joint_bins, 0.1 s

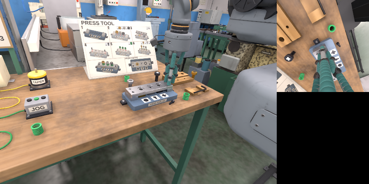R joints -12 22 34 136 -4 11 63, 478 -15 69, 1 0 -100, -96 -27 -1, 19. Torso joints 843. Camera 49 396 335, 74 -45 -50, -48 -87 7

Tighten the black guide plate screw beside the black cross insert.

134 118 128 127 127 131 93 0 128
